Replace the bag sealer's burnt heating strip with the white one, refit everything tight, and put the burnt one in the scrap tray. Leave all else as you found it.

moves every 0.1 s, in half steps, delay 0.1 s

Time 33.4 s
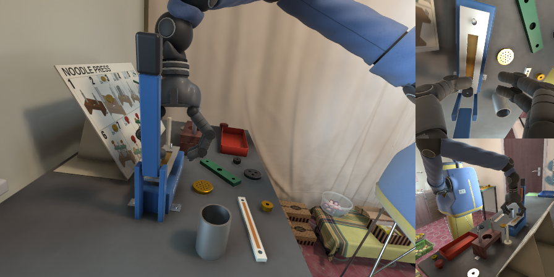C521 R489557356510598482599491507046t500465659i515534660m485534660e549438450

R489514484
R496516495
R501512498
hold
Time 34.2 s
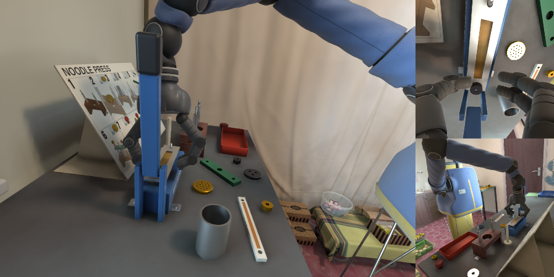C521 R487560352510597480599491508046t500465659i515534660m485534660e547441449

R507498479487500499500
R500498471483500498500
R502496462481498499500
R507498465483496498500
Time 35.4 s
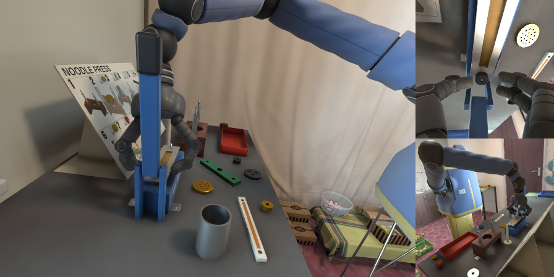C521 R484560347511594468599492509044t500467658i515534660m485534660e546450455

R524496527
R519498501504500501500
R505498482492500500500
R500498471485500498500
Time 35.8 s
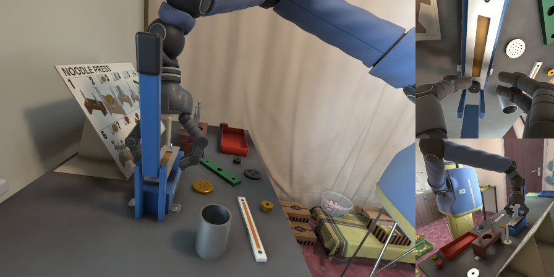C521 R487560351510596476599492508048t500463658i515534660m485534660e548443453

R501498466483498498500
R506500469483498498500t500503500
R511500472485498500500t500504500
R511500474485498500500
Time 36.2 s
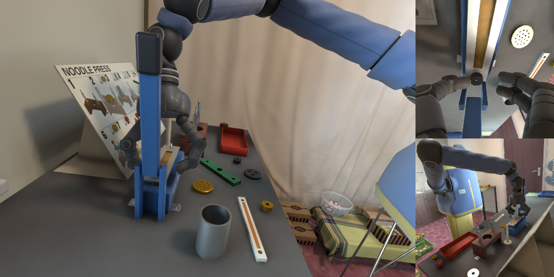C521 R487560346511593466599492509049t500462659i515534660m485534660e547448456

R506498476485500500500t500505500
R496498485489500499500t500505499
R482498509506500500500t500504499
R474498534523500502500t500500499
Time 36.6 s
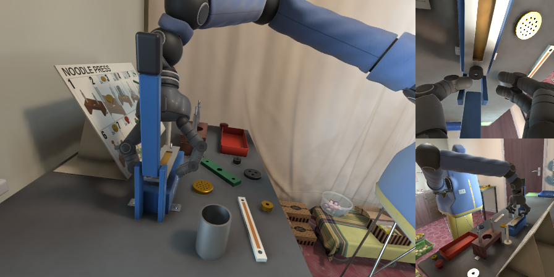C521 R486560344511591461599492510044t500467659i515534660m485534660e547452458

R492496548536500503500t500498500e496432439
R516496550538500502500e502430441
R520496534525500501500
hold
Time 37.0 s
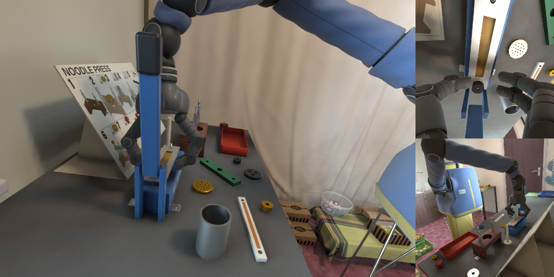C521 R487560353510598481599491508046t500465658i515534660m485534660e547440449

R501498504
hold
R503496497
R514498498
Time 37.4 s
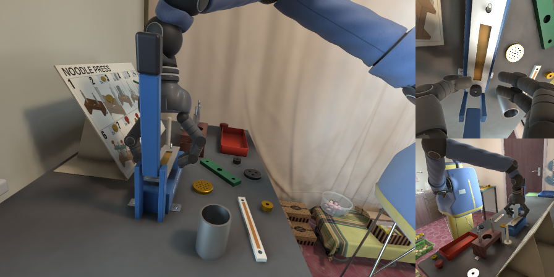C521 R487560354510598482599491508046t500465658i515534660m485534660e547440448

R523498502
R520498497
R511496487496500499500
R494498479492500500500
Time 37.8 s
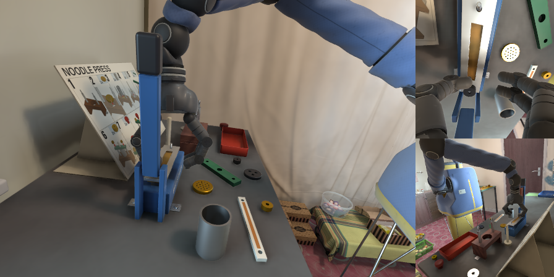C521 R490560353510598481599491508046t500465658i515534660m485534660e548440450

R484498480489500499500
R487498475485498500500
R493498467484498500500
R502498464483498498500
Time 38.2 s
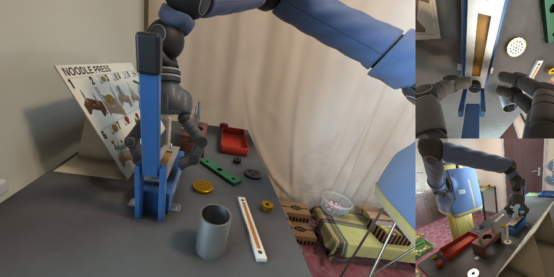C521 R487560350510595472599492508049t500462659i515534660m485534660e548445454

R506500469485498498500
R510500475485498500500t500504500
R512500476485498500500
R504500478485500500500t500505500
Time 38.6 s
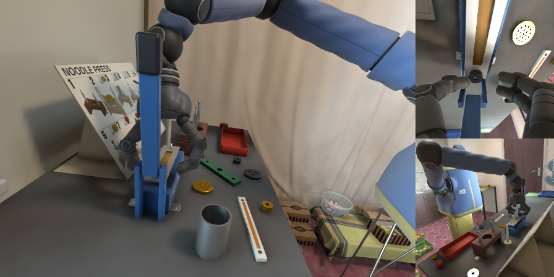C521 R488560344511592462599492510049t500462659i515534660m485534660e548451458

R494500485489500499500
R482498503502500499500t500504499
R477498523516500500500t500500499e492464463
R487496537528500503500t500498500
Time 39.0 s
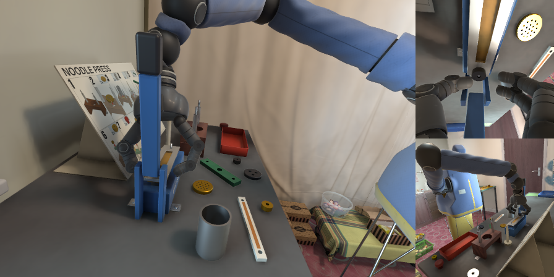C521 R485560344511591461599492510044t500467659i515534660m485534660e547453459

R505496546534500503500t500498500
R524496543530500502500
R537498529521500500500
R531498508509500502500
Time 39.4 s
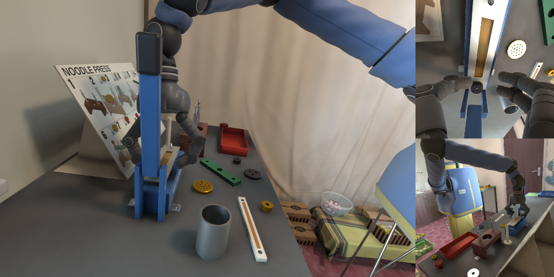C521 R488560354510598481599491508046t500465659i515534660m485534660e548440450

R514498492500500500500
R497498482493500498500
R486498479489500499500
R487498475485498500500
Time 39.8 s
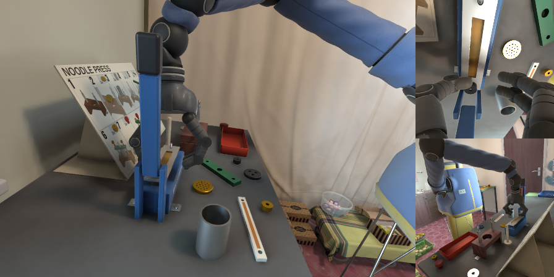C521 R488560352510597478599491507045t500466658i515534660m485534660e548442452

R493498467484498500500
R500498463483498498500t500500501
R506500469485498498500
R511500474485498500500t500503500
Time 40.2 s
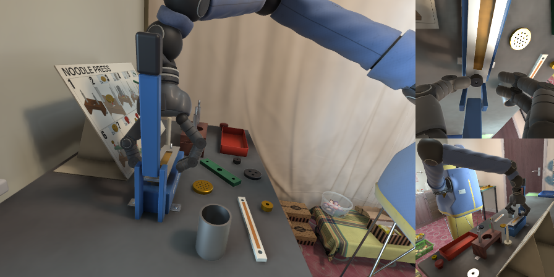C521 R487560346511594467599491509049t500462659i515534660m485534660e547448456

R512500476485498500500t500504500
R504500478485498500500
R494500485489500499500t500505499
R482498503502500499500t500504499e494494487
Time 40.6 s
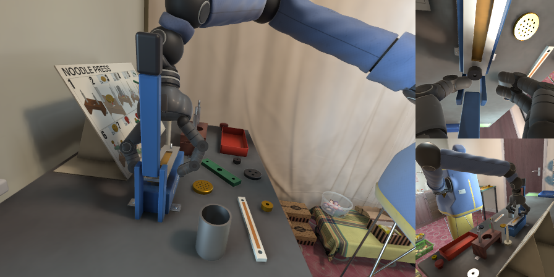C521 R487560342511590459599492510046t500465659i515534660m485534660e547454460

R477496523515500502500t500500499
R488496539528500503500t500499500
R500496546532500502500t500498500
R504496530523500502500
